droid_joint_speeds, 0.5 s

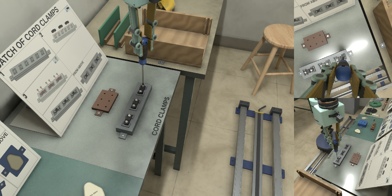R joints 49 45 82 0 53 -19, 622 -674 214, 0 -1 -100, -50 -87 1, 32. Torso joints 145. Camera 394 28 726, 21 -67 -71, -96 -29 0

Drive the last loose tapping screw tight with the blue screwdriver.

[-0.01, 0.00, -0.01, -0.01, 0.01, 1.54, 1.00, 0.000]
